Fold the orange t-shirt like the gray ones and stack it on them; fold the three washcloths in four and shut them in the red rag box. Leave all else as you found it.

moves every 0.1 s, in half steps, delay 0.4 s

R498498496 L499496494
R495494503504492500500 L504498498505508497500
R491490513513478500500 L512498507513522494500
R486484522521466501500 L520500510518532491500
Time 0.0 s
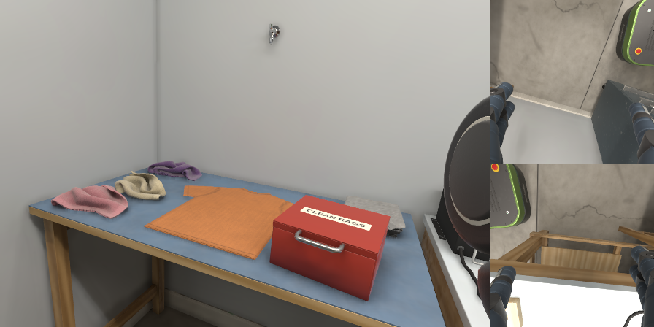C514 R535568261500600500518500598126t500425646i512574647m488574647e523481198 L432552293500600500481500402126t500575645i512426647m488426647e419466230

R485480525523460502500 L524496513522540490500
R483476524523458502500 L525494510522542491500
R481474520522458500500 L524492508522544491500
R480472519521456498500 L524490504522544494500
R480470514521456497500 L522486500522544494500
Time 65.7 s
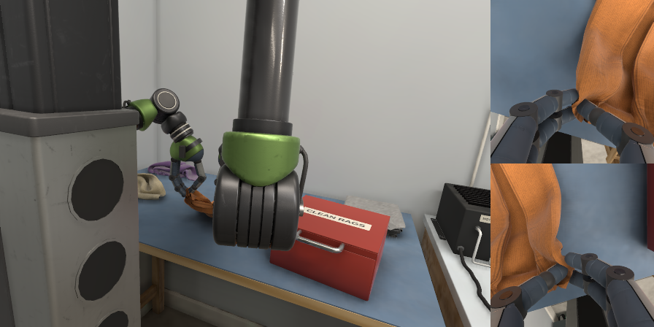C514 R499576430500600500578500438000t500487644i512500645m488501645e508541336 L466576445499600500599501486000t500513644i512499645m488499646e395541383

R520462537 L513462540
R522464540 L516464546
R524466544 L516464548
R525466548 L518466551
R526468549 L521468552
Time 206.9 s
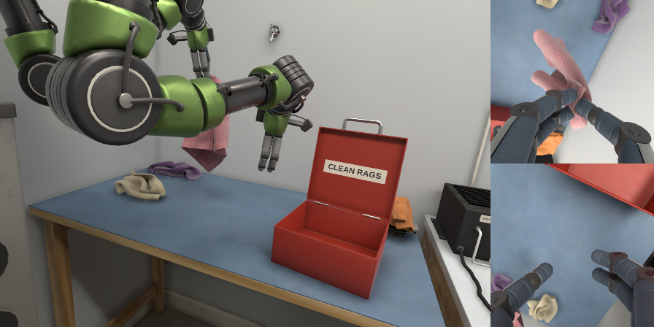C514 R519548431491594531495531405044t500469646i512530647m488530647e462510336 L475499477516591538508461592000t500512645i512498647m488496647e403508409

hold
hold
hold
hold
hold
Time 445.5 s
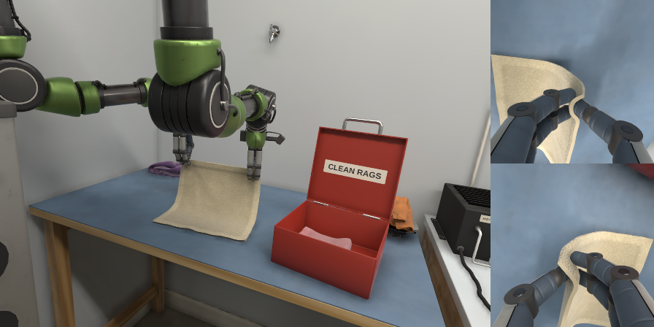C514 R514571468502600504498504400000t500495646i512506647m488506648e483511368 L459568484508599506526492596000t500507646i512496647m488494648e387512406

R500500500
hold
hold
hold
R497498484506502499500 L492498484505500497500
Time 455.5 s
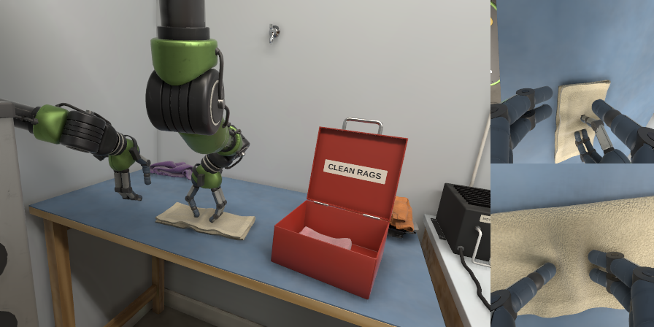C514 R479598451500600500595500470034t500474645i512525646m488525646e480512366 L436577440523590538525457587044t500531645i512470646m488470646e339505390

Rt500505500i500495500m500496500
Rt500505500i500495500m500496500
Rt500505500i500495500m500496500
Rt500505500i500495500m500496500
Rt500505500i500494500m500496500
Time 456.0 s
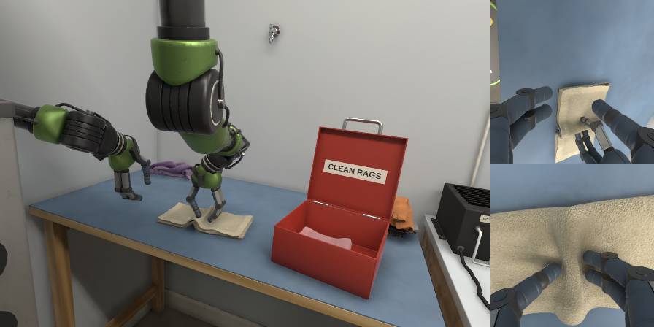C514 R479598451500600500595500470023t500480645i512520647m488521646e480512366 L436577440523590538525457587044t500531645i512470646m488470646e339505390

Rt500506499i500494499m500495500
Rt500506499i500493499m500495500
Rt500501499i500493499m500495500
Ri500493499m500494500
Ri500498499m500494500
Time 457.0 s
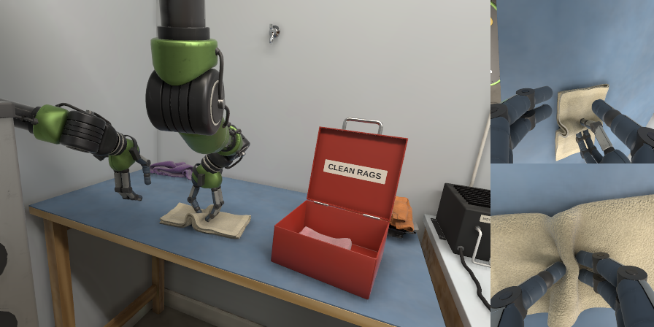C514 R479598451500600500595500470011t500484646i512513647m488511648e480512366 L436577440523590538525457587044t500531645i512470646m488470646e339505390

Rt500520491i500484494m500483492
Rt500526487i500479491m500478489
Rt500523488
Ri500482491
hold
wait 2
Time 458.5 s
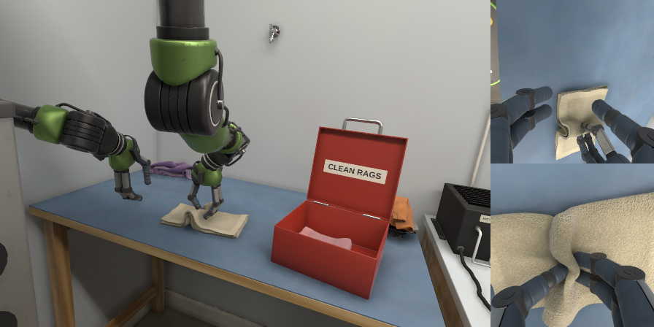C514 R479594451500600499595500470003t500488644i512509646m488508647e480512365 L436577440523590538525457587044t500531645i512470646m488470646e339505390

R503420496
R505418496
R508420494
R514424491500502500500
R527430487502508499500
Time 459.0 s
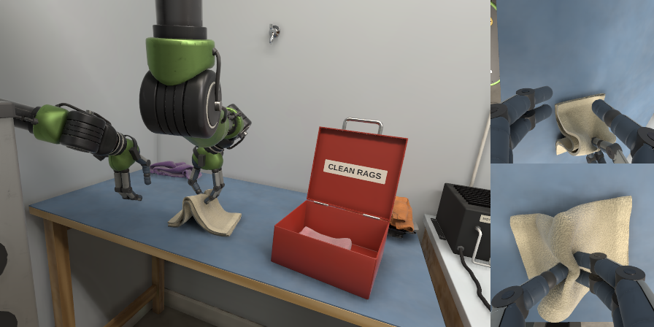C514 R479581451500600500595500470003t500488644i512509646m488508647e479512361 L436577440523590538525457587044t500531645i512470646m488470646e339505390

R542436482504516500500
R558450477506520499500
R567464472506520499500
R568480471505518497500
R567490474504516498500
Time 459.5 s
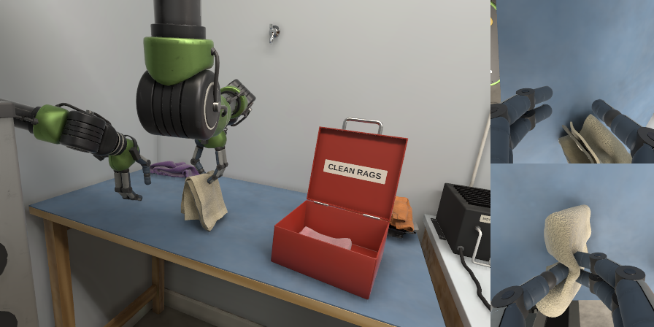C514 R482566449500600500595500468003t500488644i512509646m488508647e479513359 L436577440523590538525457587044t500531645i512470646m488470646e339505390

R566496475504514498500
R564500476504512498500
R560500477503512496500
R557500479501510497500
R550498480502510499500
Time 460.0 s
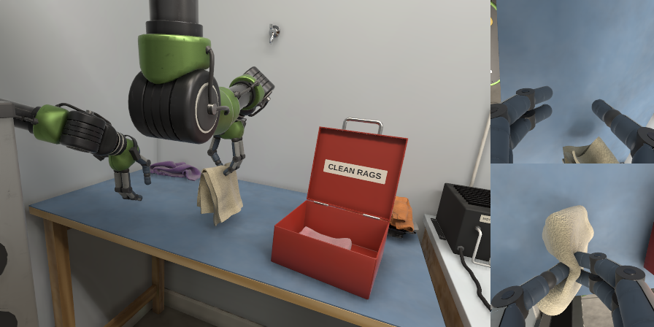C514 R495560445501600504590501456003t500489644i512509646m488508647e479513355 L436577440523590538525457587044t500531645i512470646m488470646e339505390

R545498483502508499500
R531498487502506499500
hold
hold
hold
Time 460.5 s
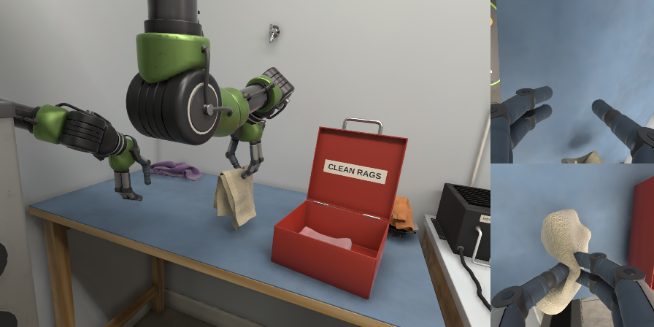C514 R507560441502600506586501449003t500489644i512509646m488508647e479513354 L436577440523590538525457587044t500531645i512470646m488470646e339505390

hold
hold
hold
hold
hold
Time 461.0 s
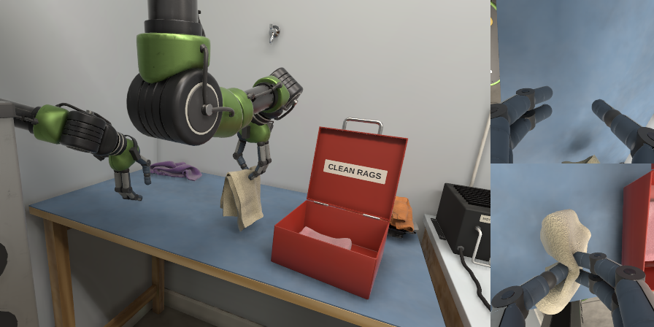C514 R510560440502600506585501448003t500489644i512509646m488508647e479513354 L436577440523590538525457587044t500531645i512470646m488470646e339505390

hold
hold
hold
hold
hold
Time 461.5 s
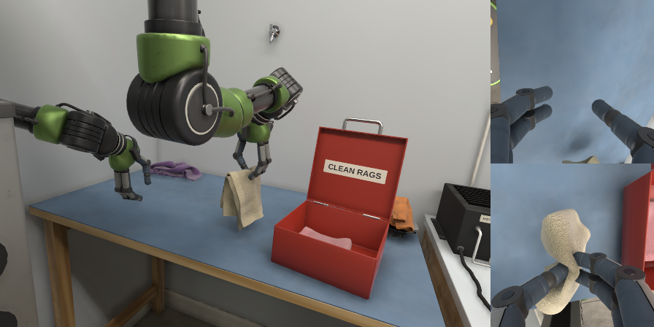C514 R510560440502600506585501448003t500489644i512509646m488508647e479513354 L436577440523590538525457587044t500531645i512470646m488470646e339505390

hold
hold
hold
hold
hold
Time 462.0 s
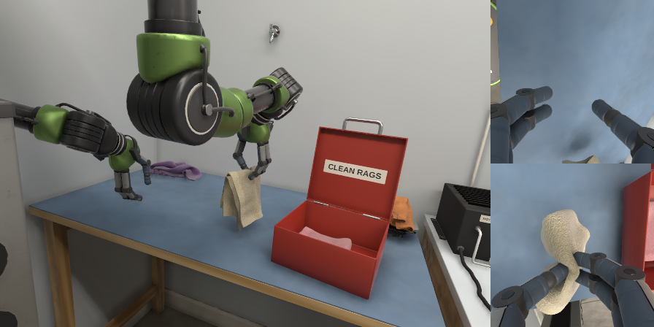C514 R510560440502600506585501448003t500489644i512509646m488508647e479513354 L436577440523590538525457587044t500531645i512470646m488470646e339505390

hold
hold
hold
hold
hold
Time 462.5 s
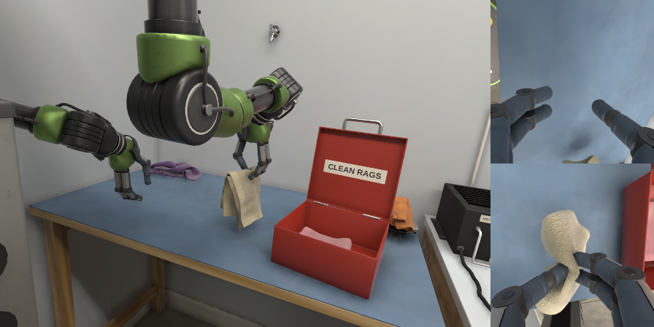C514 R510560440502600506585501448003t500489644i512509646m488508647e479513354 L436577440523590538525457587044t500531645i512470646m488470646e339505390

hold
R503500496
R514506489
R532514478
R550522467
R566526457
R578528451502500499500
R585528446504500498500
R586524443505500497500
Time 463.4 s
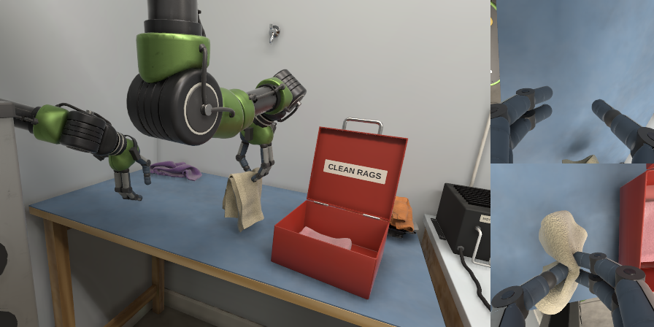C514 R514562437502600506585501448003t500489644i512509646m488508647e479513354 L436577440523590538525457587044t500531645i512470646m488470646e339505390

R587522442
R586518443504500498500
R586516445503500501500
R582518449504500503500
R575522453502500504500
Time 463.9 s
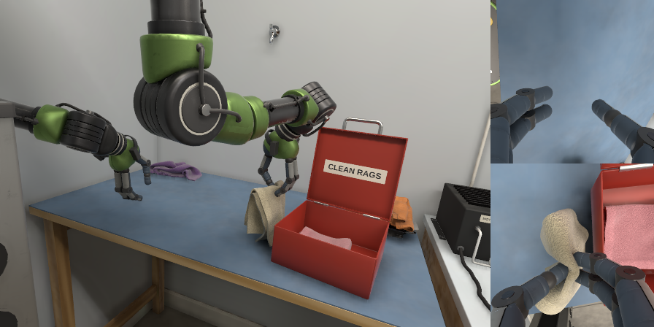C514 R531568427503600509585502448003t500489644i512509646m488508647e481513355 L436577440523590538525457587044t500531645i512470646m488470646e339505390

R566528457501500506500
R559536460500500509500
R552540466499498512500
R548542470500498513500
R542540473498498514500
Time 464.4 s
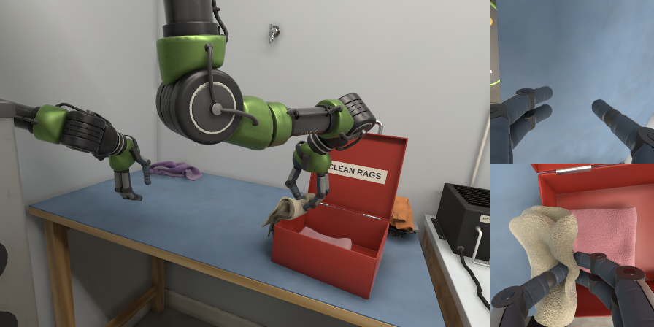C514 R547572417500599511585505448002t500489644i512509646m488507647e488512358 L436577440523590538525457587044t500531645i512470646m488470646e339505390

R539538474500500513500
R535534476500500513500
R533532477499500512500
R532528478496500511500
R529522482496500511500
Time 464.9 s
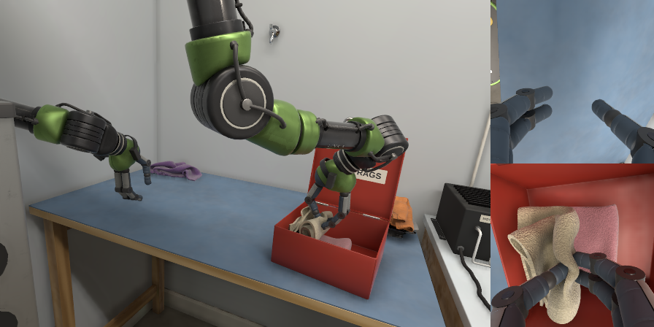C514 R557581411491599510585513449002t500488644i512508645m488507647e500510362 L436577440523590538525457587044t500531645i512470646m488470646e339505390

R527516482496500506500
R522512485495500504500
R514506489
hold
hold
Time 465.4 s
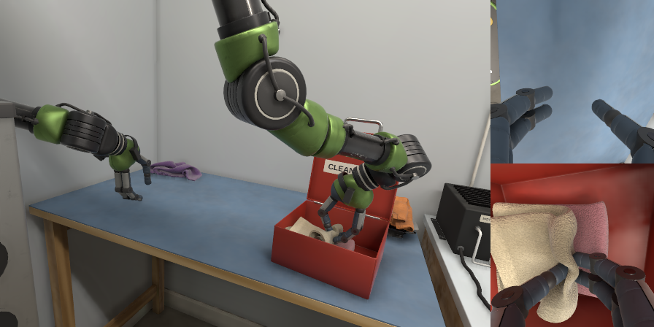C514 R563586407483598509584519449002t500488644i512508645m488507646e511506364 L436577440523590538525457587044t500531645i512470646m488470646e339505390

hold
hold
R494492501501500497500
R489482505502500495500
R480468510505502488500
R471454514509504487500
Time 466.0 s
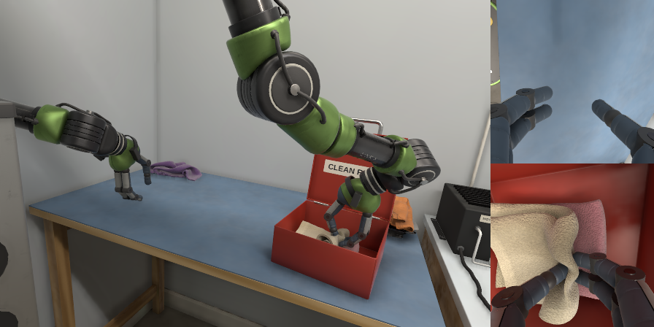C514 R565587406482598508584519449002t500488644i512508645m488507646e514504365 L436577440523590538525457587044t500531645i512470646m488470646e339505390

R460440517511508486500
R453428523514510487500
R446420526514512489500
R443414530516512492500
R438408532517512494500
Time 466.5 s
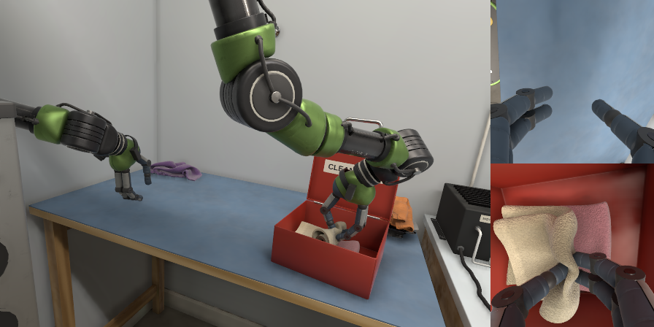C514 R562581408489599511584515448002t500488644i512508645m488507646e504508362 L436577440523590538525457587044t500531645i512470646m488470646e339505390

R434404534516512497500
R433404535517510498500
R430406539516508501500
R426414540512504505500
R423426544509500509500
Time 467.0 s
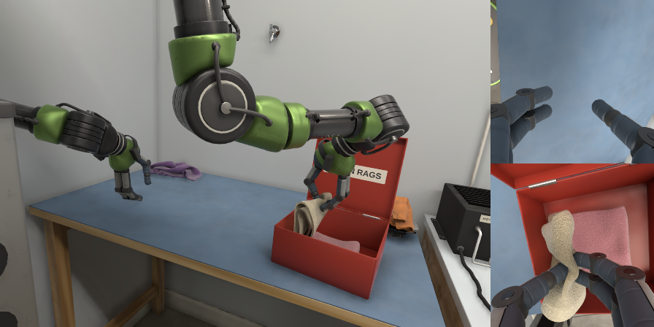C514 R551564415497597522580516442002t500489644i512508645m488507646e488512356 L436577440523590538525457587044t500531645i512470646m488470646e339505390

R417442549504494513500
R413460554502488517500
R407482556500486518500
R405502560500484518500
R405524557498484519500
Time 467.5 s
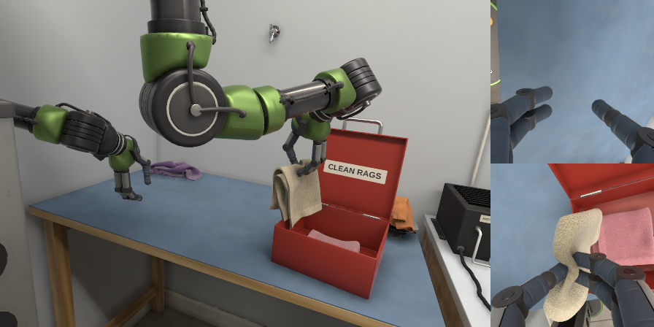C514 R536548424495595529578522442002t500488644i512508645m488507646e480513353 L436577440523590538525457587044t500531645i512470646m488470646e339505390

R410540553499484521500
R424548546500486518500
R438552537499488516500
R455548526500490513500
R470542517498494510500
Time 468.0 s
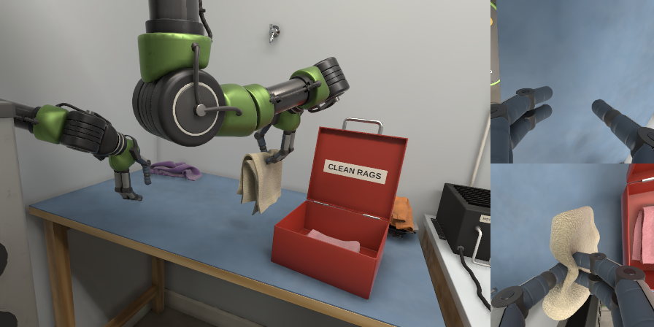C514 R517549435480594527581531450002t500488644i512508645m488507646e480513354 L436577440523590538525457587044t500531645i512470646m488470646e339505390

R482526509499498507500
hold
R496504500
hold
hold
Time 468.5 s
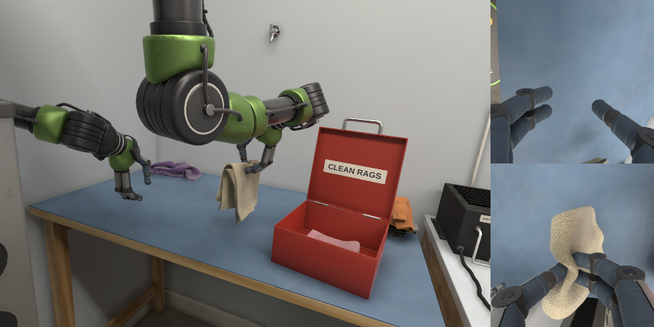C514 R508558441470592524581538454002t500488644i512508645m488506646e481513356 L436577440523590538525457587044t500531645i512470646m488470646e339505390

hold
hold
hold
hold
hold
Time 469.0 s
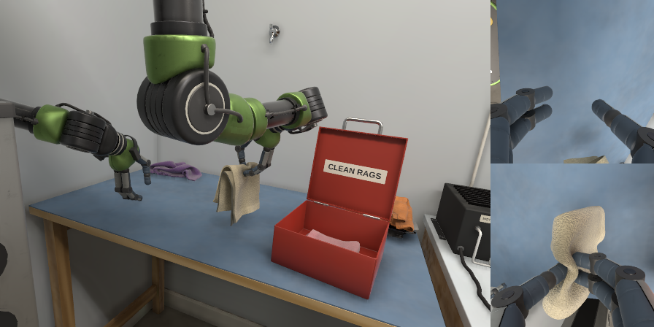C514 R507559441469592524580538454002t500488644i512508645m488506646e481513356 L436577440523590538525457587044t500531645i512470646m488470646e339505390

hold
hold
hold
hold
hold
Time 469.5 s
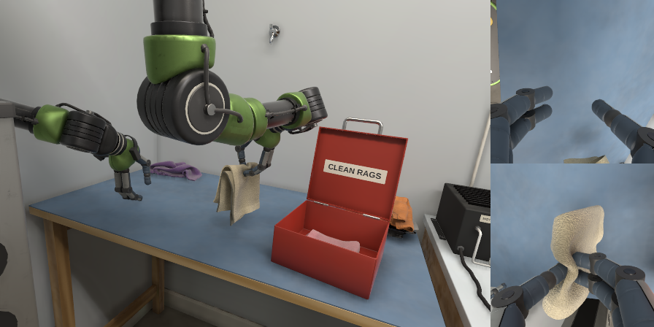C514 R508559441469592524580538454002t500488644i512508645m488506646e481513356 L436577440523590538525457587044t500531645i512470646m488470646e339505390

hold
hold
hold
hold
hold
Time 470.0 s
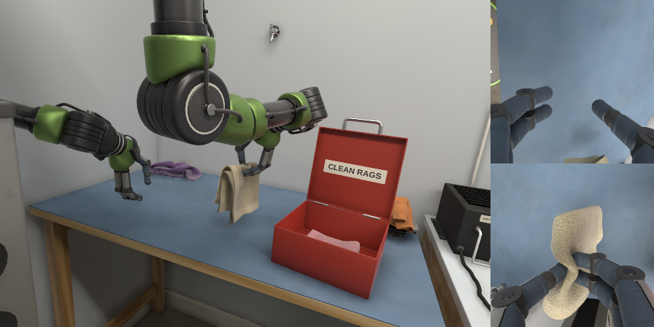C514 R508559441469592524580538454002t500488644i512508645m488506646e481513356 L436577440523590538525457587044t500531645i512470646m488470646e339505390

hold
hold
hold
hold
hold
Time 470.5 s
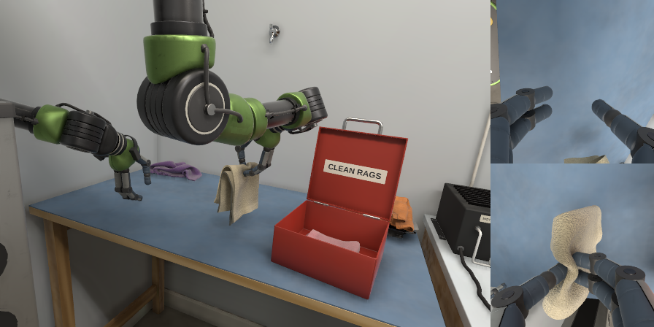C514 R508559441469592524580538454002t500488644i512508645m488506646e481513356 L436577440523590538525457587044t500531645i512470646m488470646e339505390

hold
hold
hold
hold
hold
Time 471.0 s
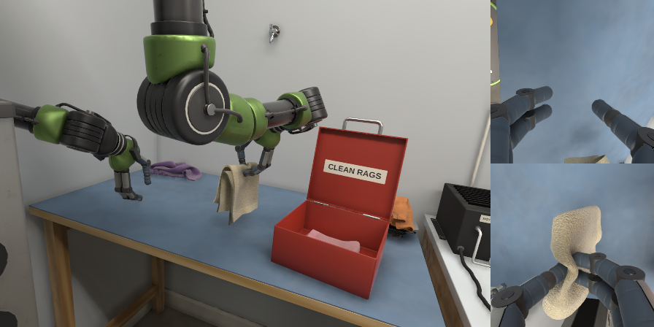C514 R508559441469592524580538454002t500488644i512508645m488506646e481513356 L436577440523590538525457587044t500531645i512470646m488470646e339505390

hold
hold
hold
hold
hold
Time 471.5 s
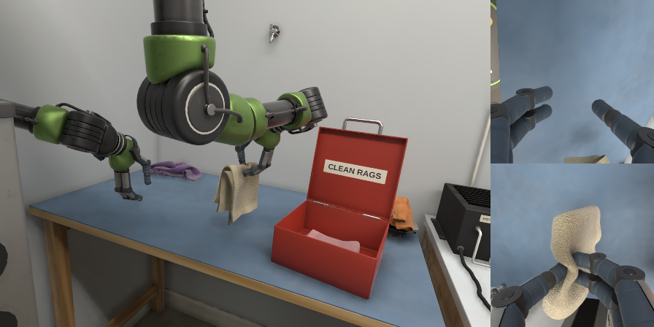C514 R508559441469592524580538454002t500488644i512508645m488506646e481513356 L436577440523590538525457587044t500531645i512470646m488470646e339505390

R510508484
R525518468
R542528453
R554534447
R571534450501500497500
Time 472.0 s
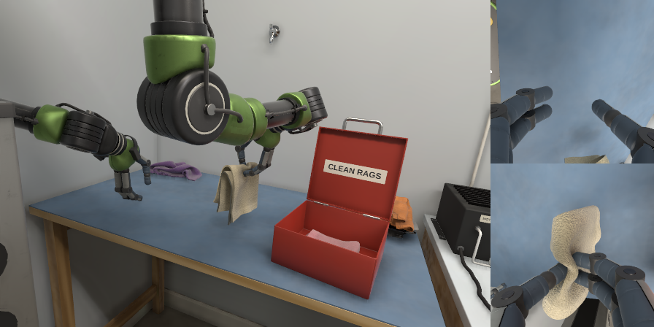C514 R508559441470592524580538454002t500488644i512508645m488506646e481513356 L436577440523590538525457587044t500531645i512470646m488470646e339505390

R585532459502500495500
R595528467503500492500
R598524472502500490500
R595520467499500489500
R589518459497500488500
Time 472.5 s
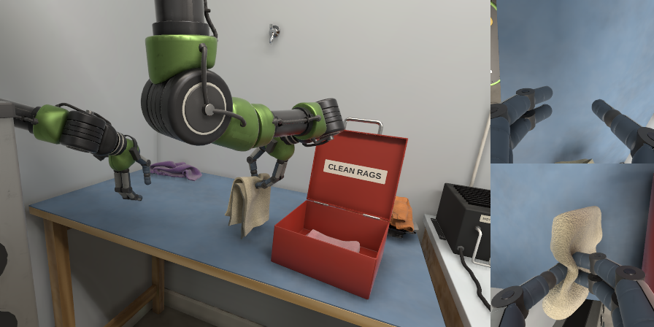C514 R519565432470592525580538454002t500488644i512508645m488506646e483513356 L436577440523590538525457587044t500531645i512470646m488470646e339505390

R580518450497502488500
R571520445495502489500
R565522446493502490500
R562528450490502489500
R557532457489502492500
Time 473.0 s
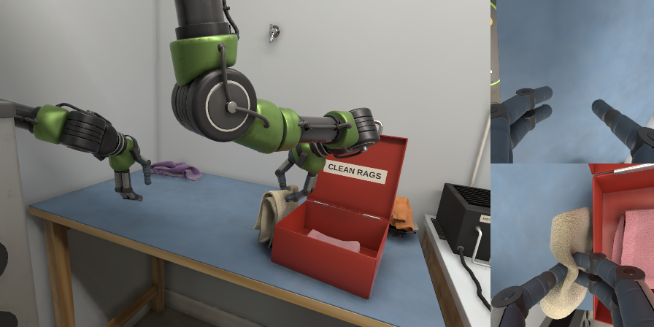C514 R538570425476594525582533454002t500488644i512508645m488506646e492511360 L436577440523590538525457587044t500531645i512470646m488470646e339505390

R554536460490500494500
R550538465489500496500
R547538468489500496500
R542536473488500499500
R541534474491500500500
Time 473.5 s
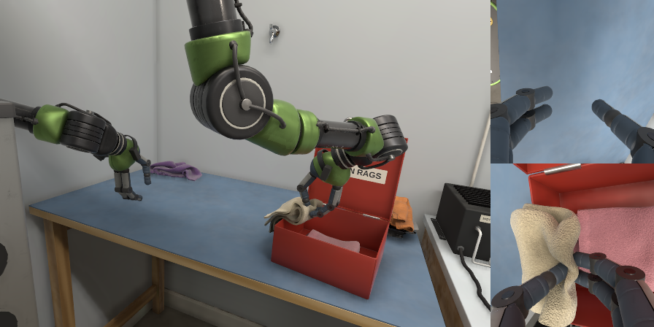C514 R551576416482596520584526451002t500489644i512508645m488507646e499510361 L436577440523590538525457587044t500531645i512470646m488470646e339505390

R537532475491500500500
R535530476488500499500
R531524481488500499500
R527516482491500500500
R516510488
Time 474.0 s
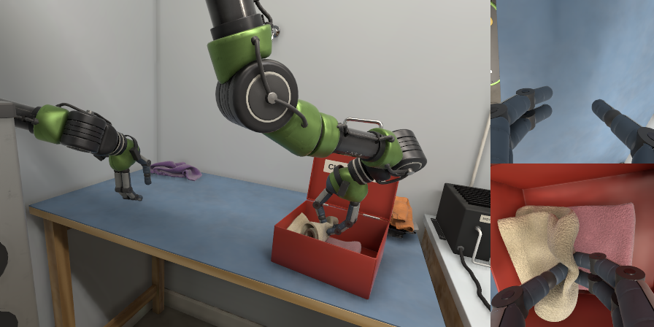C514 R560584410482598513584522450002t500489644i512508645m488507646e508507364 L436577440523590538525457587044t500531645i512470646m488470646e339505390

hold
R503500496
hold
hold
hold
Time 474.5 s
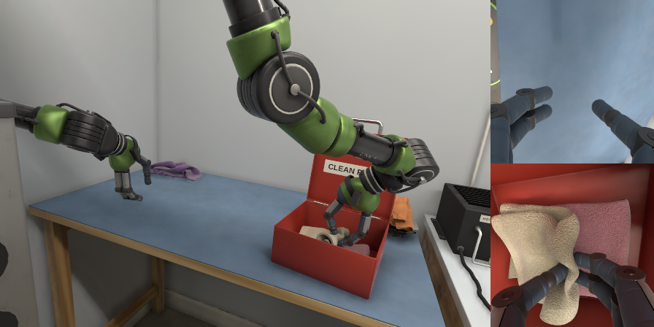C514 R565588407482598508584519449002t500489643i512508645m488507646e514504365 L436577440523590538525457587044t500531645i512470646m488470646e339505390

hold
hold
R497498499
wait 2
R490490498501500497500
R484480499502500495500
R478466504504502489500
R469454510506504486500
R460440517511508486500
R453430523514510487500
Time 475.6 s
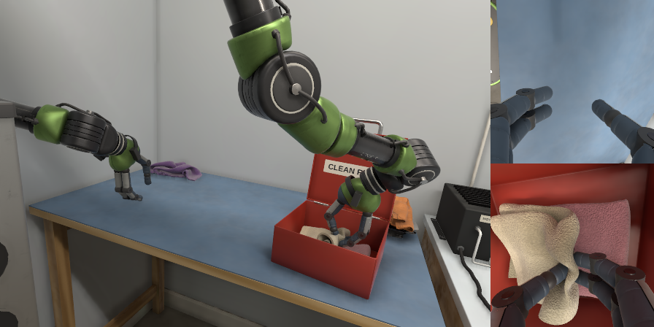C514 R565587407483598508584519449002t500489643i512508645m488507646e512505365 L436577440523590538525457587044t500531645i512470646m488470646e339505390

R446420526515512490500
R443414530516512492500
R438408532517512494500
R436404533516512497500
R433404535517510498500
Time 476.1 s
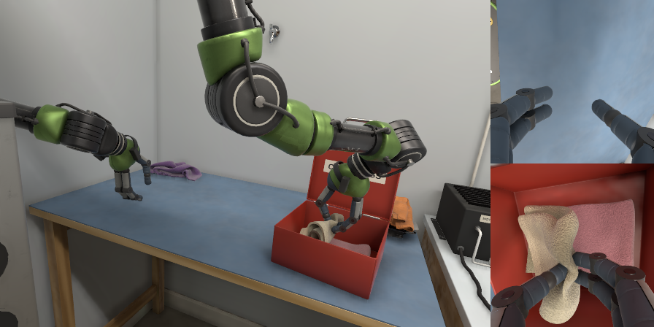C514 R559577410492599514583514446002t500489643i512508645m488507646e497511360 L436577440523590538525457587044t500531645i512470646m488470646e339505390

R430406539515508499500
R424414541512504503500
R418424546507500505500
R410440553501496506500
R401458557497490508500
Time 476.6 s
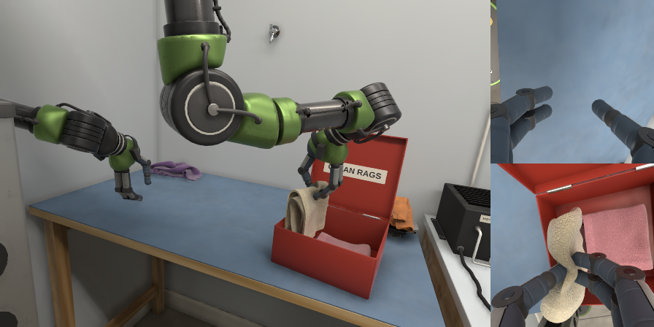C514 R546558417498597525579517441002t500489643i512508645m488507646e483513354 L436577440523590538525457587044t500531645i512470646m488470646e339505390

R390478558493486508500
R380498554491484509500
R374520552489480510500
R372536549489478510500
R377550549488476508500
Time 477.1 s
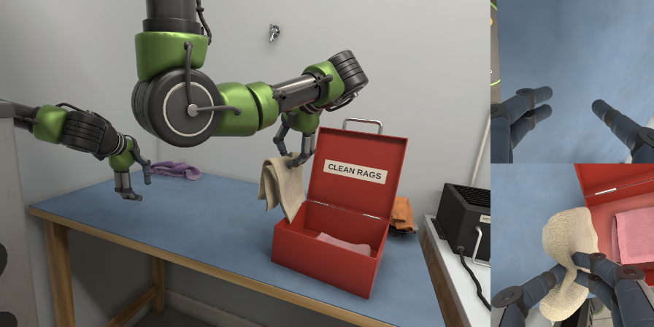C514 R529545428494596527579521443002t500489643i512508645m488507646e478513352 L436577440523590538525457587044t500531645i512470646m488470646e339505390

R384558545487476506500
R398566541487478506500
R410570535487482506500
R425568530490488503500
R436562524492492502500
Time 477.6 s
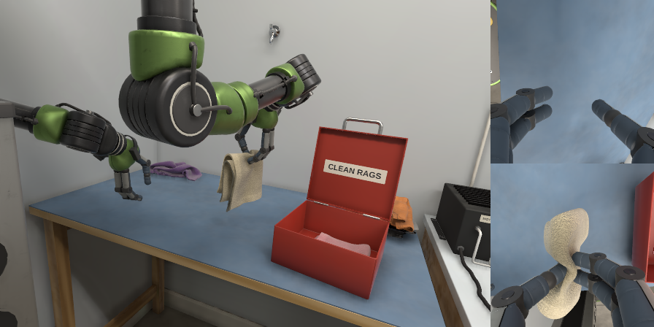C514 R504551438486597518586521453002t500489643i512508645m488506646e477513351 L436577440523590538525457587044t500531645i512470646m488470646e339505390

R442554522495494498500
R443546519496498495500
R443538519497498493500
R444532518497500490500
R454524516497500490500
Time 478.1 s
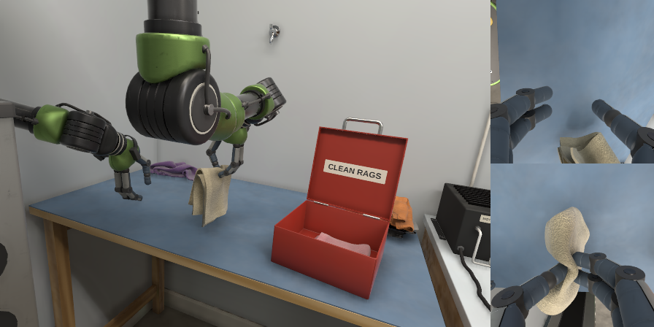C514 R488564445482598508590519460002t500489643i512508645m488506646e479513355 L436577440523590538525457587044t500531645i512470646m488470646e339505390

R464518513497500490500
R479510508
R488504503
hold
hold
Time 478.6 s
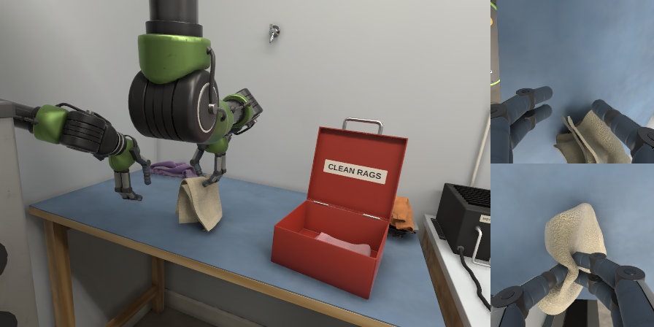C514 R477572449488599505591513460001t500489643i512508645m488506646e478513356 L436577440523590538525457587044t500531645i512470646m488470646e339505390

hold
hold
hold
R501500497
hold
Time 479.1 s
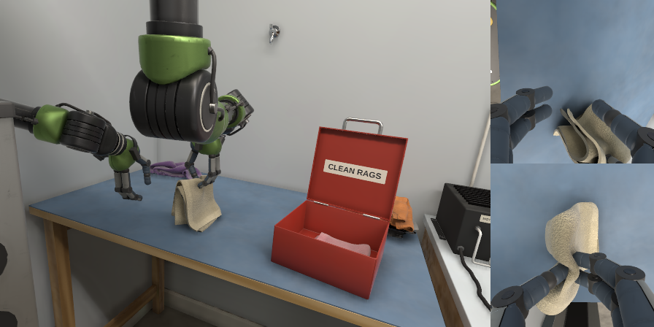C514 R475573450490599504591511460001t500489643i512508645m488506646e478513356 L436577440523590538525457587044t500531645i512470646m488470646e339505390

hold
R501500497
hold
hold
hold
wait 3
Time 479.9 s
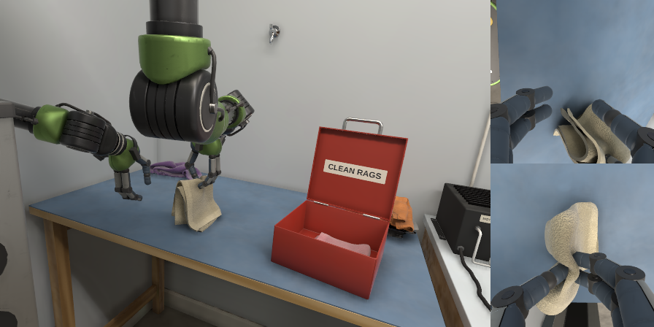C514 R476573450490599504591511460001t500489643i512508645m488506646e478513356 L436577440523590538525457587044t500531645i512470646m488470646e339505390

hold
R508502494
R516508492
R527514487
R532518484
R537522480
R539526479499500498500
R536530483498500496500
